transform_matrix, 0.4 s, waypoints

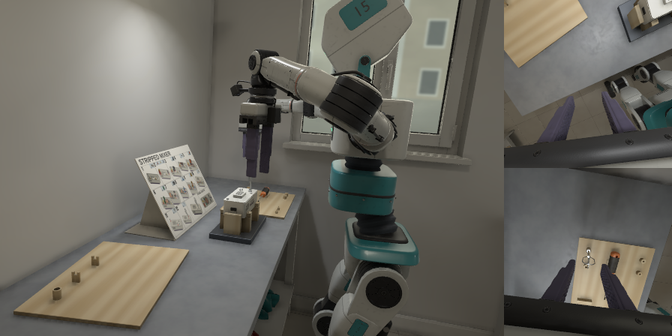R 529 -563 197, 0 0 -100, -100 3 -1, 51. L 323 317 308, 0 -1 -100, -31 -95 1, 55. Base. Camera 167 1175 486, 19 -96 -20, -98 -21 6
right matrix: -0.029 -1.000 0.005 0.529 -1.000 0.029 -0.001 -0.563 0.001 -0.005 -1.000 0.197; gripper: 0.051
left matrix: 0.949 -0.314 -0.002 0.323 -0.314 -0.949 -0.009 0.317 0.002 0.010 -1.000 0.308; gripper: 0.055
base: 0.000 0.000 0.000

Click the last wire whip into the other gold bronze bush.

right matrix: -0.038 -0.999 -0.004 0.528 -0.999 0.038 -0.001 -0.562 0.001 0.004 -1.000 0.051
left matrix: 0.949 -0.314 -0.002 0.323 -0.314 -0.949 -0.009 0.317 0.001 0.009 -1.000 0.308
